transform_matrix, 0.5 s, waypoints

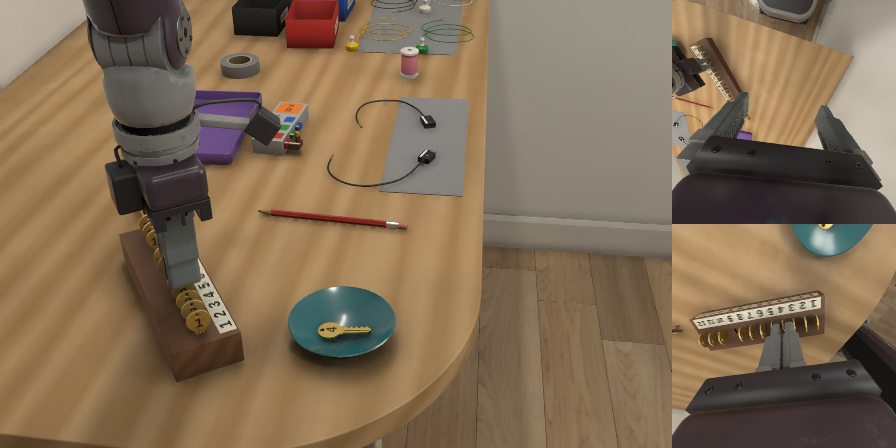R 468 -205 854, 0 0 -100, -87 -49 0, 6. L 438 40 1102, 0 0 -100, 0 100 0, 94. Camera -115 -407 1293, 83 8 -55, 8 -100 -3
right matrix: 0.493 -0.870 0.000 0.468 -0.870 -0.493 0.000 -0.205 0.000 0.000 -1.000 0.854; gripper: 0.006
left matrix: -1.000 0.000 -0.002 0.438 0.000 1.000 0.002 0.040 0.002 0.002 -1.000 1.102; gripper: 0.094

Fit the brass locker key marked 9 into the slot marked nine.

right matrix: 0.493 -0.870 0.002 0.468 -0.870 -0.493 -0.001 -0.205 0.002 -0.001 -1.000 0.837; gripper: 0.008
left matrix: -1.000 0.000 -0.001 0.438 0.000 1.000 0.001 0.041 0.001 0.001 -1.000 1.102
